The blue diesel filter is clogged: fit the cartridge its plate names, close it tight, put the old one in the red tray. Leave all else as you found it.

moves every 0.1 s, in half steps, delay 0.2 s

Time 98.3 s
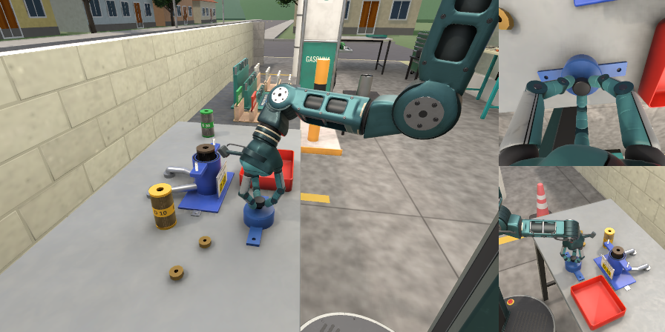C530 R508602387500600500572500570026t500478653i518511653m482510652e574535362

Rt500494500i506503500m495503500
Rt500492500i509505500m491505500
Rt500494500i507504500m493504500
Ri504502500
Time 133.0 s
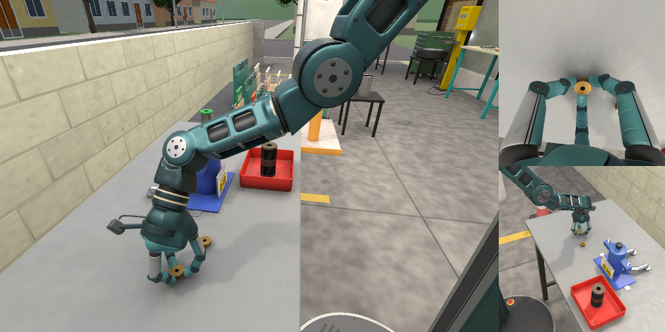C530 R467614343500600500543500590023t500482653i518511653m483510652e530521360

R501438531500490500500
R503426555500484500500
R502422576500482500500t500511495i486491493m511494494
R503426585500482500500t500512494i484490491m513493493
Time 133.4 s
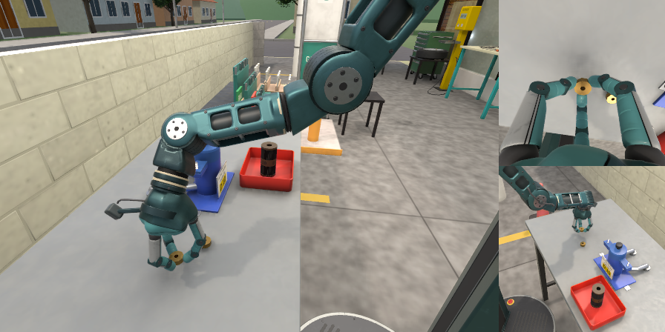C530 R467604347500600500538500592022t500482652i518510653m483510652e535524361

R501430590500480500500t500513493i483489490m514492492
R501434595501480497500t500513494
R500438598501480497500
R501442599502480499500i483489491
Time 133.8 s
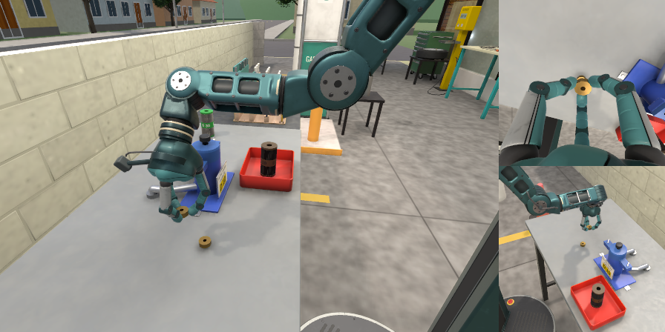C530 R467589364499600500525501597021t500483652i518510652m484509651e537525368

R502448601500480500500
R502456601500482500500
R501470595500484500500t500511495i486491492m512494494
R502486583502486499500t500509496i488492494m509495496
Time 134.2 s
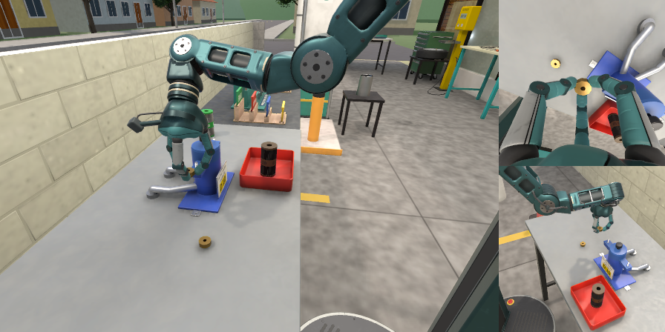C530 R468578385499600499511501599021t500483652i518510652m484509651e532521377

R502504554501490497500i488492494
R502516524501494497500i488492494
R499516507502496499500i488492493
R499508503i488492493
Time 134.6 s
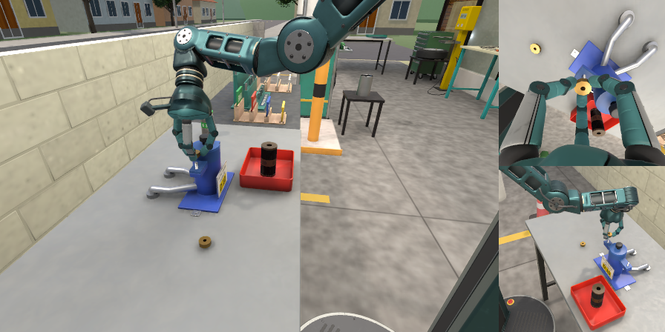C530 R468576399500600499502501600022t500482652i518510652m483510652e527514386

R500502500i488492493
Ri488492494
hold
Ri488492494m510495495
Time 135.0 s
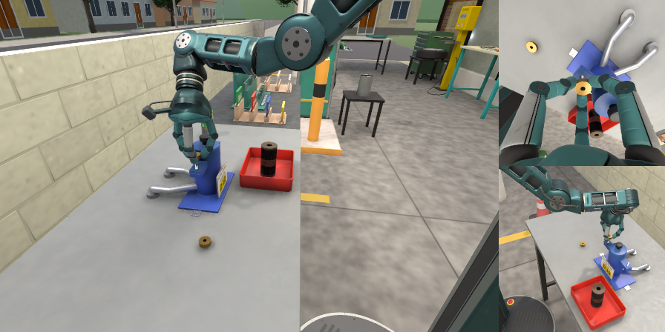C530 R468578400500600500501500600022t500482652i518510652m483510652e526513387

Ri488491494m510495495
R501504497i488491494m510495495
R503508496i488491494m510495495
R503512496i488491494m510495495
R500512500i488491494m510495495
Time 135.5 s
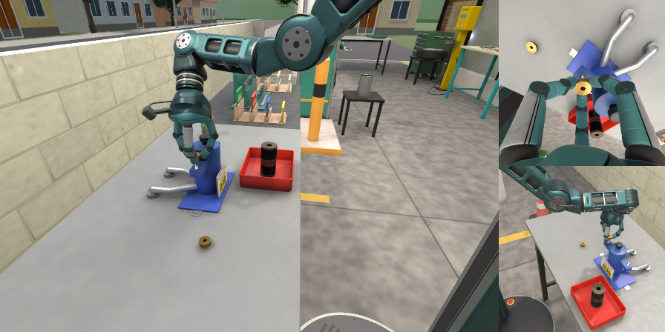C530 R468578400500600500501500600022t500482652i518510652m483510652e526513387

R500508500i488491494m510495495
Ri487491494m511495495
Rt500511495i486490492m512494494
Rt500512494i484489491m514493493
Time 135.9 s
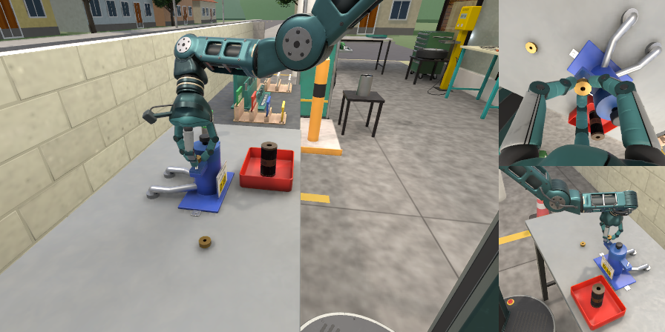C530 R468580399500600500501500600022t500482652i518510652m484509651e526513387

Rt500513494i483489491m515493493
R498504501i484489491m514493493
R498502501i484489492m514493493
Ri484489492m515493493
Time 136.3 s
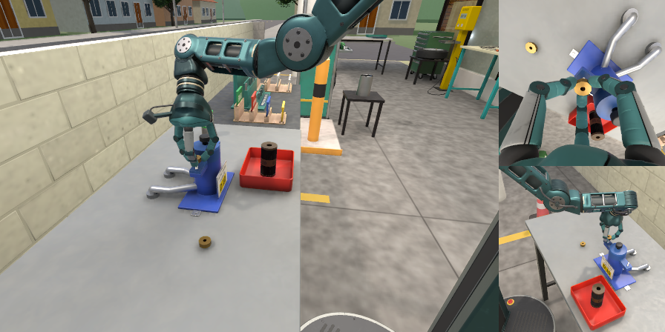C530 R468580399500600500501500600021t500483652i518510652m484509651e526513387

R497502499i484489492m515493493
R499502498i484488491m514493493
Ri483488491m514493493
R502502499i483488491m514493493
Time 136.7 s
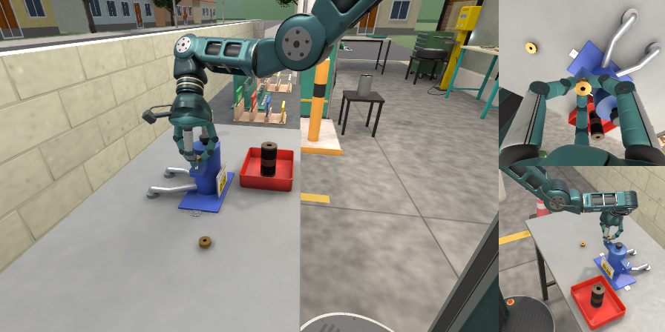C530 R468580399500600500501500600021t500483652i518510652m484509651e526513387

R504502500i484488491m514493493
Ri484488491m514493493
Rt501513494i484488491m514493493
R504502503t501513494i484488491m514493493
R502502504t501513494i484488491m514493493
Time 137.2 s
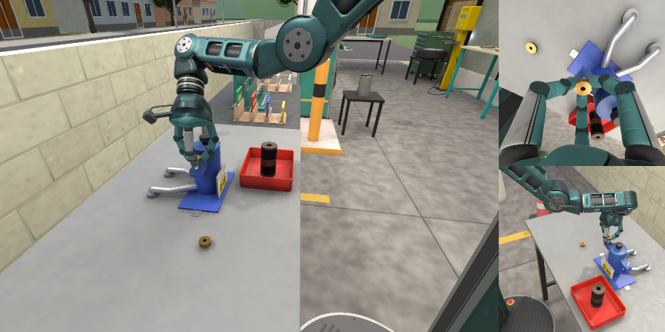C530 R468580399500600500501500600021t500483652i518510652m484509651e527514387

Rt501513494i484488491m514493493
R499502503t501513494i484488491m514493493
Rt501513494i484488491m514493493
R496502502t501513494i484488491m515493493
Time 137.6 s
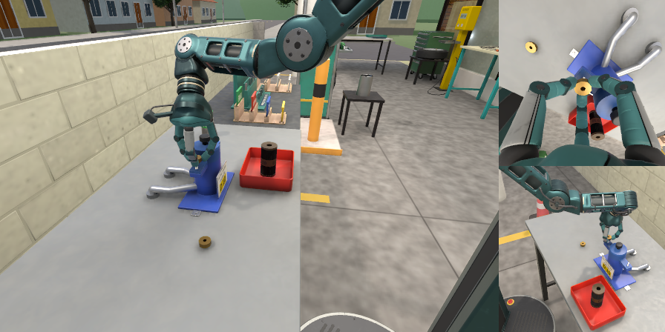C530 R469580400500600500501500600021t500483652i518510652m484509651e527514387

Rt501513494i484488491m515493493
R497502499t501513494i484488491m515493493
Rt501509496i489491494m509496496
R501500497t501509496i488491494m509496496
Rt501509496i488490493m509496496
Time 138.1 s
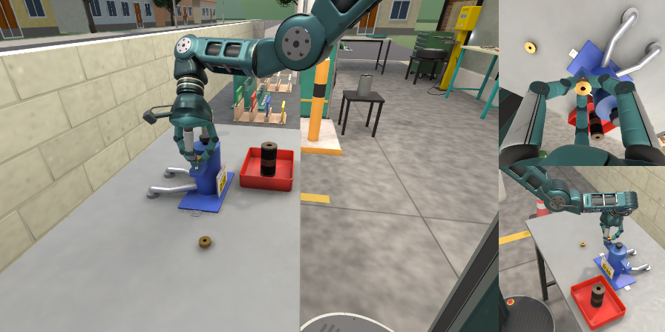C530 R468580400500600500501500600021t500483652i518510652m484509651e526513387

Rt501509496i487490493m510496496
Rt501510496i486489493m511495495
Rt501511495i484488492m513494494
Rt501513494i483488490m515493492
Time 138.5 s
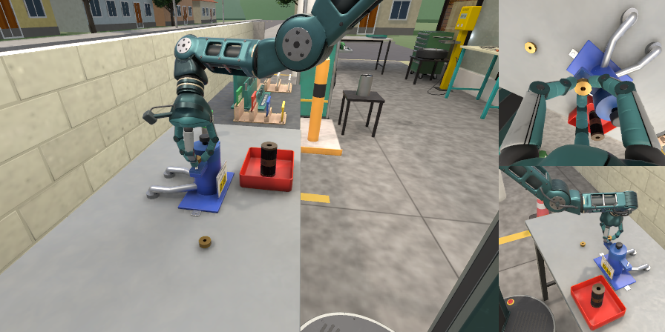C530 R468580400500600500501500600022t500483652i518510652m483510652e526513387

R502504499t501513494i483487490m515493492
R502510499t501512494i483488490m515494492
R500512500t501512494i484488490m514494493
R499512498500508500500t501512494i484488490m514494493
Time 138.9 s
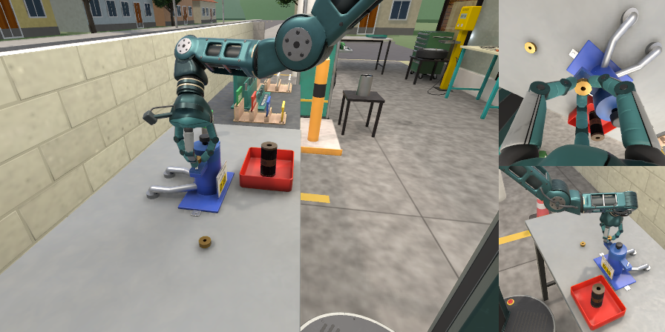C530 R468581400500600500501500600021t500483652i518510652m484509651e526513387

R500508500500546500500t501512494i484488490m514494493
R502502499500582500500t501509496i487491493m511496495
R501498497498568501500t500503499i496497499m504498499
Rt500499500i500500501m499500500
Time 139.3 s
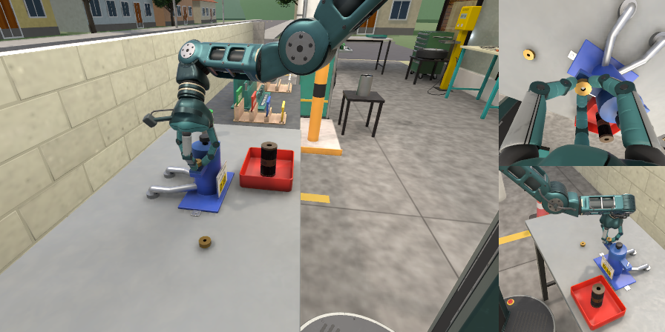C530 R468583400500600500521500598021t500483652i518510652m484509651e528515386

Ri501500500m499501500
Rt500498500m498501500
Rt500498500i501501499m498501500
Rt500494500i503502499m496502500
hold
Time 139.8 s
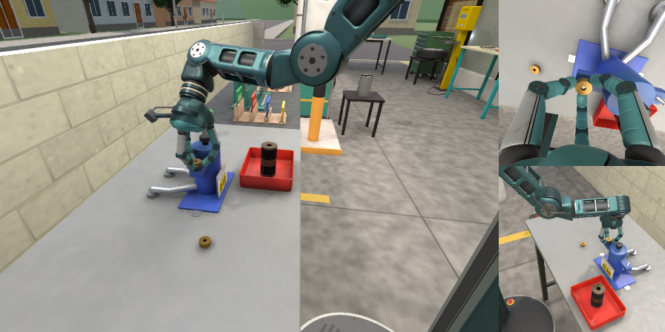C530 R468583400500600499542500591025t500481652i520512653m482510652e533519384

Rt500496500i503502500
Rt500498500i501500500
R498500501500496500500i499499500m499501501
R500500500500470500500
